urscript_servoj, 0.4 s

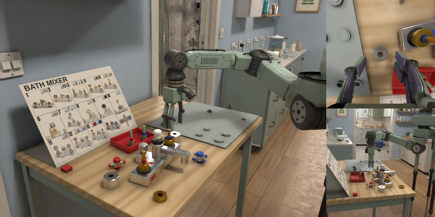R joints 62 102 -82 108 104 -94 65, 691 -60 85, 0 0 -100, 31 95 0, 65. Torso joints 601. Base. Camera 366 866 495, 35 -87 -34, -93 -38 0
servoj([1.0900, 1.7820, -1.4330, 1.8764, 1.8144, -1.6379, 1.1292])
rq_move(117)
set_torso([0.601])
set_base([0.000, 0.000, 0.0000])

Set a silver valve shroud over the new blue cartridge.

servoj([1.0949, 1.7539, -1.4600, 1.8865, 1.7803, -1.6185, 1.0541])
set_base([0.000, 0.000, -0.0001])
